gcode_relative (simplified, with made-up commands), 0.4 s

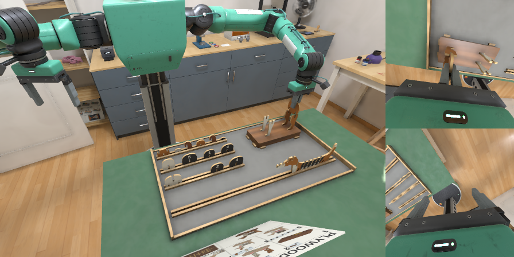R 427 -348 391, -1 0 -100, -39 -92 0, 110. L 462 583 178, -1 0 -100, 0 -100 0, 6. Base. Camera 1040 -106 687, -74 23 -64, 32 95 -3

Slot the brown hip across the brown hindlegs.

T2 G91 G1 X0.4 Y0.6 Z-8.8 A0.0 B0.0 C0.0 S0.0
